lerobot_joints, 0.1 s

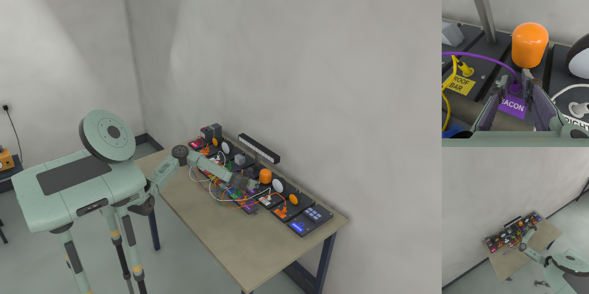R joints -30 101 94 104 133 88 -97, 870 -125 56, 75 26 -60, 33 -94 0, 24. Torso joints 618. Base. Camera -176 -1238 1301, 49 68 -55, 80 -60 -1
{"j1.pos": -29.7, "j2.pos": 100.8, "j3.pos": 94.2, "j4.pos": 104.3, "j5.pos": 133.4, "j6.pos": 88.1, "j7.pos": -97.3, "grip.pos": 20, "t1.pos": 617.5, "forward.pos": 0.0, "left.pos": 0.0, "turn_left.pos": 0.0}

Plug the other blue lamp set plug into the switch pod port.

{"j1.pos": -29.9, "j2.pos": 102.2, "j3.pos": 92.7, "j4.pos": 106.5, "j5.pos": 132.1, "j6.pos": 90.4, "j7.pos": -97.7, "grip.pos": 20, "t1.pos": 617.6, "forward.pos": 0.0, "left.pos": 0.0, "turn_left.pos": 0.0}
